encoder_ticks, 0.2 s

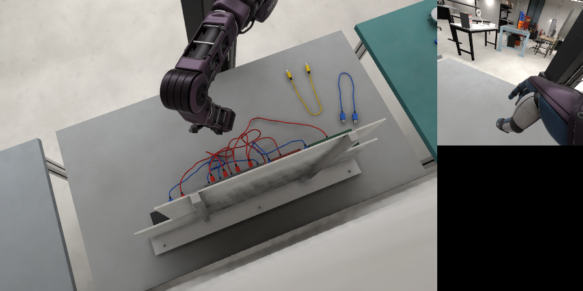R joints -14 109 -59 128 91 -56 -111, 29 -410 1007, -27 -37 -89, -78 62 -2, 28, tips 12 11 104, 13 67 105, 6 37 63, -8 34 55, -18 33 50. Torso joints 827. Base. Camera 337 -712 2058, -16 26 -95, 87 48 -2
1894,3288,1372,3504,3083,1407,788,28,12,11,104,13,67,105,6,37,63,-8,34,55,-18,33,50,827,0,0,2048

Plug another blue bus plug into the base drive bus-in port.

1942,3236,1449,3472,3231,1364,832,28,13,11,104,13,67,105,6,37,62,-8,34,55,-18,33,49,827,0,0,2048
